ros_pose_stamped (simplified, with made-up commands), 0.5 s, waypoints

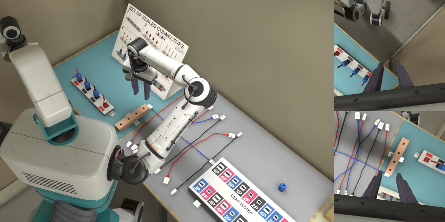R 434 -131 148, 0 1 -100, 26 97 1, 42. L 371 311 194, 0 0 -100, -33 94 0, 34. Base. Camera -412 -464 1278, 57 15 -81, 26 -97 0
right_pose: {position: {x: 0.4342, y: -0.1307, z: 0.1476}, orientation: {x: 0.132, y: 0.991, z: 0.006, w: 0.002}}
right_gripper: {position: 0.0418}
left_pose: {position: {x: 0.3710, y: 0.3106, z: 0.1939}, orientation: {x: -0.168, y: 0.986, z: -0.001, w: 0.001}}
left_gripper: {position: 0.0345}
base: {forward: 0.0000, left: 0.0000, turn_left: 0.000}

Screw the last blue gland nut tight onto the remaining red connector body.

right_pose: {position: {x: 0.4056, y: -0.2798, z: 0.1470}, orientation: {x: -0.142, y: 0.990, z: -0.001, w: 0.002}}
left_pose: {position: {x: 0.3707, y: 0.3108, z: 0.1936}, orientation: {x: -0.168, y: 0.986, z: 0.000, w: 0.001}}
